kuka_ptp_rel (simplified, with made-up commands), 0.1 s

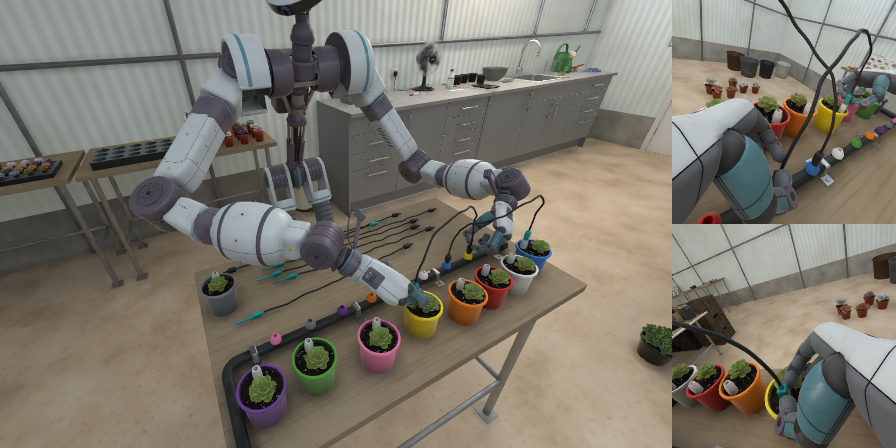R joints 65 43 -62 97 60 -32 63, 766 -33 111, -3 76 -65, 100 1 -3, 3, tips 21 41 133, 27 72 135, 9 56 78. L joints 34 29 0 91 80 -76 -3, 679 251 75, -22 -69 -68, -94 34 -4, 4, tips 25 -41 132, 27 -75 134, 8 -55 90. Torso joints 506. Base. Camera 1145 -426 637, -75 37 -54, 46 89 -3

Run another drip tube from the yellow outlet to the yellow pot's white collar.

R: PTP_REL {A1 -0.02, A2 0.03, A3 0.02, A4 0.05, A5 -0.03, A6 0.00, A7 0.03}
R: GRIP(3.8)
R: SET_index({index_x -0.1, index_y 1.5, index_z 0.4})
L: PTP_REL {A1 -0.03, A2 0.01, A3 0.01, A4 0.06, A5 0.00, A6 0.01, A7 0.02}
L: GRIP(14.8)
L: SET_thumb({thumb_x 0.0, thumb_y 1.4, thumb_z 1.2})
L: SET_index({index_x 0.0, index_y 1.5, index_z 0.5})
L: SET_middle({middle_x 0.2, middle_y -0.4, middle_z -1.1})
